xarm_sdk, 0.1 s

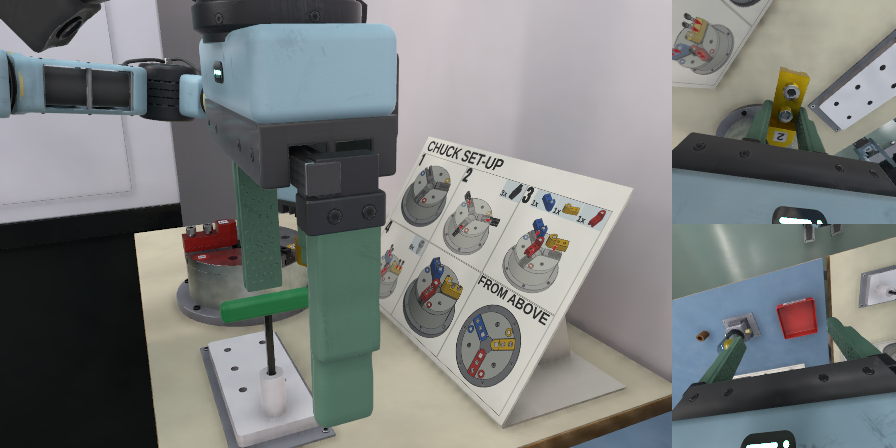R 312 -388 300, 0 0 -100, 0 100 0, 110. L 494 119 123, 1 -1 -100, -86 -51 0, 32. Base. Camera 255 -598 413, 34 89 -31, 93 -36 -2
right.set_servo_cartesian([312.3, -387.8, 299.8, 180.0, 0.0, -180.0])
right.set_gripper_position(850)
left.set_servo_cartesian([493.9, 118.8, 122.8, -179.9, -0.5, -59.5])
left.set_gripper_position(246)
base.move(0.0, 0.0, 0.0)

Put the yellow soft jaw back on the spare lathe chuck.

right.set_servo_cartesian([312.1, -387.6, 299.9, 180.0, 0.0, -180.0])
left.set_servo_cartesian([478.3, 155.0, 159.7, -180.1, -0.3, -59.4])
left.set_gripper_position(4)
base.move(0.0, 0.1, 0.0)
